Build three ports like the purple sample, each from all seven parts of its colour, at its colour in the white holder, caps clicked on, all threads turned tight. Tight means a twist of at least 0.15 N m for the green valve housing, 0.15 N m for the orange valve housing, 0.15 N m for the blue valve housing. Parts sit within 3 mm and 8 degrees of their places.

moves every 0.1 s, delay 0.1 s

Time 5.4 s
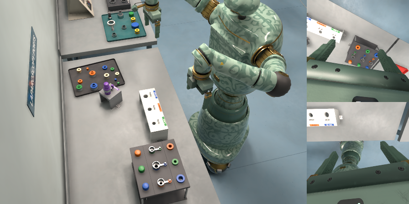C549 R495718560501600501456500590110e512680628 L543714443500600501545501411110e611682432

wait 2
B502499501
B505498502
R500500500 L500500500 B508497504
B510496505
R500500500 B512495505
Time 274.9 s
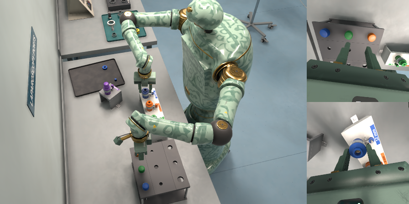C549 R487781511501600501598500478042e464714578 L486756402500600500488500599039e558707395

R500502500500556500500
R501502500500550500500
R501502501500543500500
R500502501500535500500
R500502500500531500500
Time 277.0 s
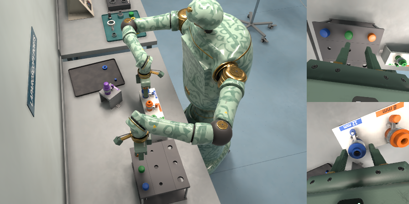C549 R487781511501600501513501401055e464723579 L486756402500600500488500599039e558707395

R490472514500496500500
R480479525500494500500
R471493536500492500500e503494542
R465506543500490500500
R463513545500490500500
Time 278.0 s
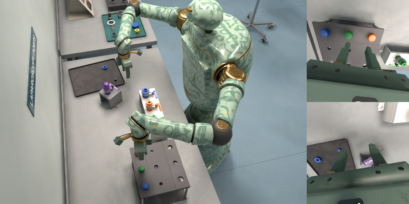C549 R455781548501600500544499410055e473718619 L486756402500600500488500599039e558707395

R463517543500488501500
R463517544500488501500
R463517544500489501500
R463518543500490501500
R463518543500490501500
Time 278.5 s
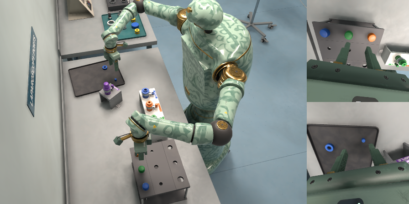C549 R434791572501600499563499422055e478720628 L486756402500600500488500599039e558707395

R465518541500491501500
R473518531500493501500
R481517521501496501500
R490510510501498501500
hold
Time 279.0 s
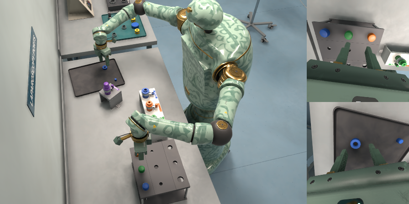C549 R419801590501600500572499431055e477724626 L486756402500600500488500599039e558707395

hold
hold
hold
hold
R501509499500500500490
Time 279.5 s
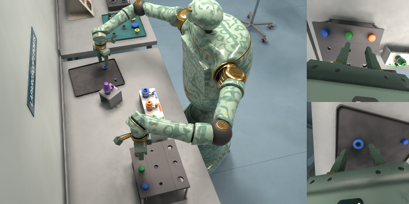C549 R419801589500600500573500431051e477724626 L486756402500600500488500599039e558707395

R502518499
R501520500
R500517500
R501510500
R501503500
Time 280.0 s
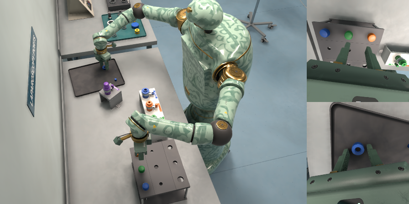C549 R419810589501600500573499431045e477728624 L486756402500600500488500599039e558707395

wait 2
R500499500500500500460
R500499500500500500460
R501499500500500500460
hold
R500500501500500500460
R500500500500500500490
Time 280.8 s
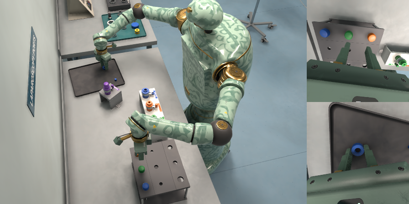C549 R419810589501600500573499431031e477728624 L486756402500600500488500599039e558707395

R501498500500500500490
R502487498500499500490
R505474495500498500500
R515467483500495500500
R526466472500493500500
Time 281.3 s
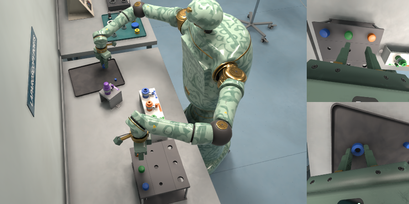C549 R421802587500600500574500433031e478723627 L486756402500600500488500599039e558707395

R532471464500492499500e501485503
R535478460500491499500e498488498
R537482458500490499500e494492492
R537484457500490499500
R537485457500490499500
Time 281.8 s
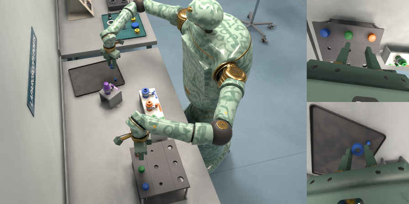C549 R439789566500600500585500447031e477718625 L486756402500600500488500599039e558707395

R537485456500490500500
R538485456500490500500
R538486457500490499500
R537486457500490499500
R536485457500490499500
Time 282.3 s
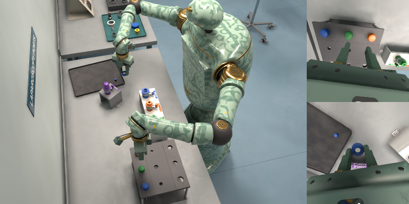C549 R460781543500600501593500464031e469715611 L486756402500600500488500599039e558707395

R536485458500490499500
R536485458499491500500
R537485457499492500500
R535488460500492500500
R528495468500494499500
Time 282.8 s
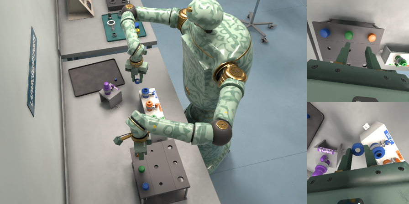C549 R480772519500600501598500481031e464711586 L486756402500600500488500599039e558707395

R519501477500497499500
R510502489499499500500
R503501497
hold
hold
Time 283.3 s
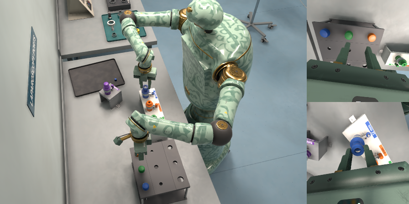C549 R487772511500600500599500485031e464712579 L486756402500600500488500599039e558707395

R500505501
R500510502
R500510502
R500508501
R500506500
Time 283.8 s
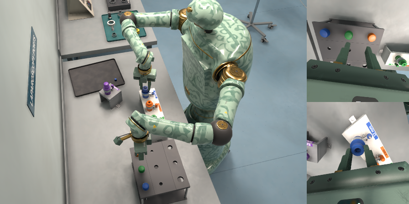C549 R487776511500600500599500485031e464715579 L486756402500600500488500599039e558707395

R500506500
R500505500
R500508500
R500510500
R500511500
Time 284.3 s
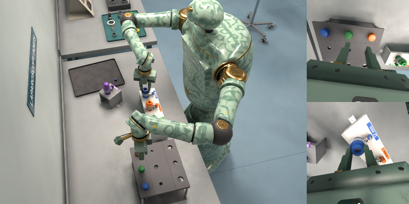C549 R487778511500600500599500485031e464716579 L486756402500600500488500599039e558707395

hold
hold
R500505501
R500501501
R500500501
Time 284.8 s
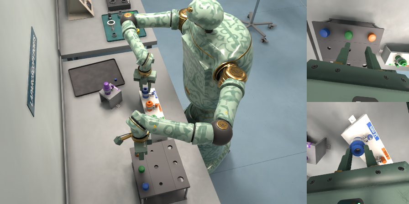C549 R487778511500600500599500485031e464716579 L486756402500600500488500599039e558707395

hold
hold
hold
R501500500501500500513
hold
hold
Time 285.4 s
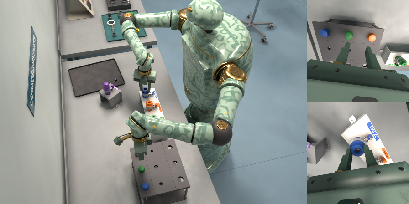C549 R487778511500600501599500485044e464716579 L486756402500600500488500599039e558707395

R500499501
hold
hold
hold
R500488501500498500500
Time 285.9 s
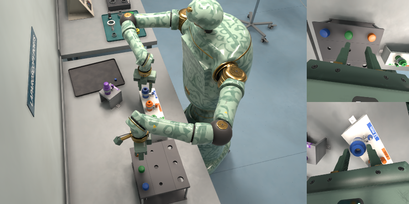C549 R487778511500600501599500485044e464716579 L486756402500600500488500599039e558707395

R497477504500496500500
R488480514499492500500
R478491525500488500500
R470504533500485500500
R466514536500482500500
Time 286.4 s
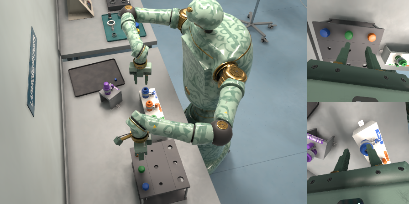C549 R478772521500600500600500503044e465710592 L486756402500600500488500599039e558707395

R466521538500479500500
R466523538500478501500
R466524537500478501500
R466524536500479500500
R466524537500479500500
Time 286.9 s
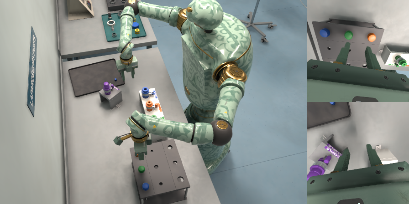C549 R458785541501600500590499543044e469713611 L486756402500600500488500599039e558707395

R466524537500479501500
R467524537500480501500
R469524534500483501500
R476523526500488501500
R485519516501493501500
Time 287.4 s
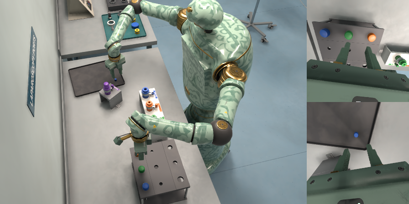C549 R441799560501600499571500570044e473717620 L486756402500600500488500599039e558707395

R493510507501496501500
R498502502
hold
hold
R501508499500501500484
R502516499
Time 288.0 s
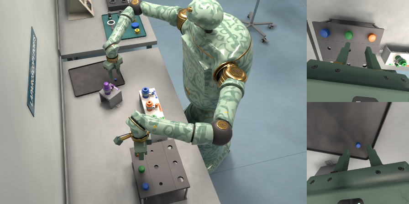C549 R439802562500600500569500573044e473719619 L486756402500600500488500599039e558707395

R501518500
R501516500
R500509500
hold
hold
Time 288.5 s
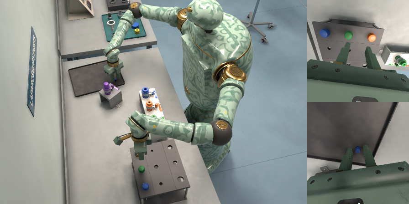C549 R439810562500600500569500572028e472723618 L486756402500600500488500599039e558707395

R501499500499500500472
hold
hold
hold
hold
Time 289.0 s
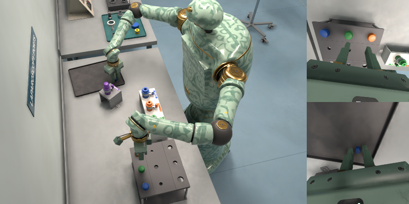C549 R439810562500600500569500572013e473723618 L486756402500600500488500599039e558707395

hold
R500497500500499500500
R501485499500498500500
R503471498500497500500
R509457494501493500500
R515448489501490500500
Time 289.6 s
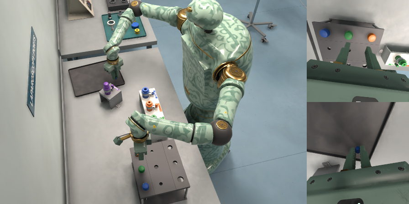C549 R440801561500600500566500575013e473717620 L486756402500600500488500599039e558707395

R521446484500488500500
R526449480500488499500
R529452476501487499500
R532455473501486499500e496473486
R534458472500486499500
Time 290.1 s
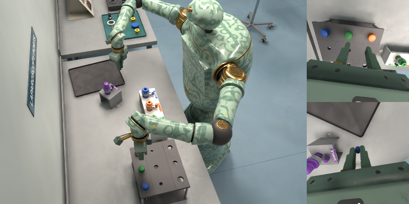C549 R453773550500600500547500588013e473703618 L486756402500600500488500599039e558707395

R535458471500486500500
R536460470501486500500
R537463469501485499500
R539467467500485499500
R541473465500486499500
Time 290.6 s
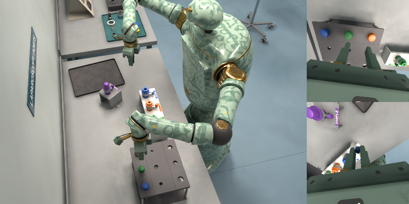C549 R472751534500600500521500598013e471690604 L486756402500600500488500599039e558707395

R543487464500486499500
R542503464500486499500
R534525470499487499500
R525544478499488499500
R516554486499488500500
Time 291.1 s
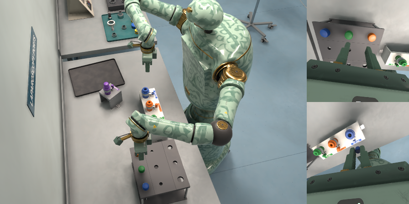C549 R493753516500600501495499600013e468691582 L486756401500600500488500599039e558707395

R509556492499489500500
R505548496499492499500
R503535498500495500500
R501519500
R501505500
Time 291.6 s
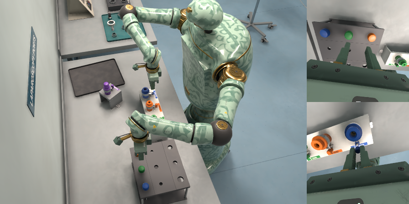C549 R497778513500600501480499598013e465703575 L486756402500600500488500599039e558707395

R501500500
hold
R500501500
R501505500
R502510499
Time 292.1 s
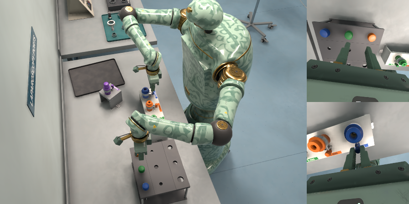C549 R497779513500600501480499598013e465704575 L486756402500600500488500599039e558707395

R501510499
R500508500
R500505501
R500502502
R500501501
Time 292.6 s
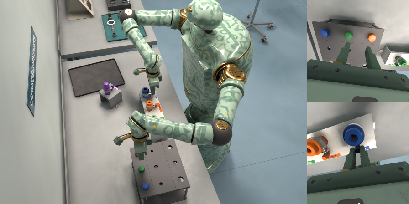C549 R497783513500600501480499598013e465706574 L486756402500600500488500599039e558707395

hold
hold
hold
R500499500499500500510
R500499500499500500509
R501500501500500500500
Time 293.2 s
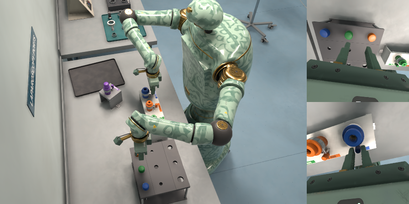C549 R497783513500600500480500598022e465707574 L486756402500600500488500599039e558707395

hold
R501497500499500503500
R500492500498500509500
R501491500497500510500
R501495500
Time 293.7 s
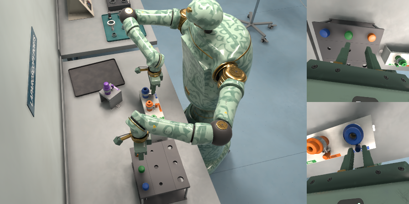C549 R497781513490599497480501598022e465703573 L486756402500600500488500599039e558707395

R500499500500500501500
hold
hold
R501499500500500500478
hold
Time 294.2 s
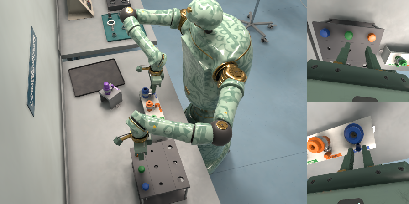C549 R497781513489599497480501598000e465703572 L486756402500600500488500599039e558707395

hold
hold
R500502501
R498505500
R496506499
R493507499
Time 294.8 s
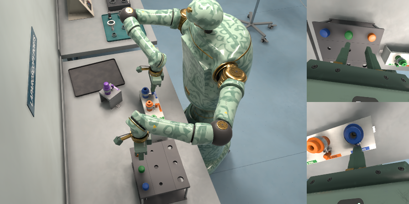C549 R497781513490599497480501598000e465703572 L486756402500600500488500599039e558707395

R491510498
R488512498
R486513497
hold
R489511498
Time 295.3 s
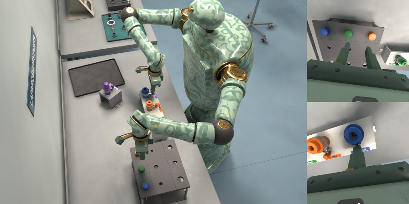C549 R497782513492600498480501598000e465704573 L487755402500600500488500599039e558707395

R492508499
R496505500
R498503500
R500500501
R501497501
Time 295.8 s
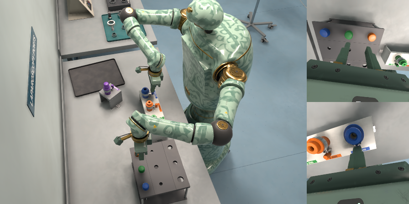C549 R497782513490599497480501598000e465704573 L486756402500600500488500599039e558707395

R502495501
hold
hold
hold
R499485501500500500540 L503503485500492500503
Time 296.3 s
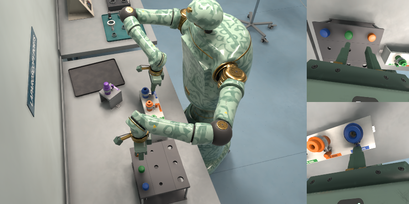C549 R497780513489599497480501598000e465703572 L486756402500600500488500599039e558707395

R496468504 L507506468500483500500
R486458512501500499500 L510509454500475501500
R474456521501500498500 L511511446499469501500
R463464528501500497500 L509514454499474500500
R456475534501500497500 L506515468499484500500
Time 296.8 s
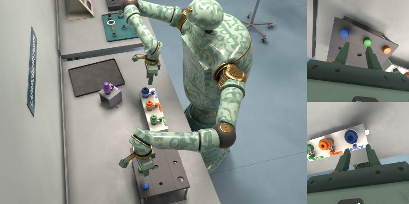C549 R488762519491600497480501598040e468691590 L490761380500600501449499586042e562710394

R453485537501500497500 L503509484
R451491538501500497500 L501502495499498500500
R450494539501500498500
R449497539501500498500 L500499501
R449498539501500498500
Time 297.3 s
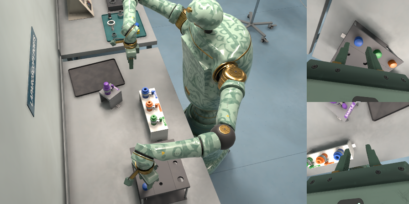C549 R461755539497600498480501598040e474691613 L491764374500600500440500580042e562711394

R451500537501501498500
R461504530
R472508522
R485507512
hold
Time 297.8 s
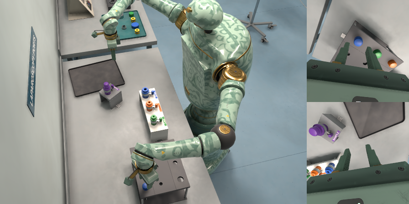C549 R440757555500600499481501598040e476694618 L491764374500600500440500580042e562711394

R500500501501500500500
hold
hold
L499511500
L499521500e500506501
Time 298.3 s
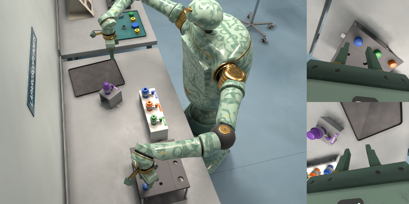C549 R440757555500600500480500598040e476694618 L491764374500600500440500580042e561712394

L500525500e499508500
L500522500e499508500
L500514500e500505500
L500503500500500501500
hold
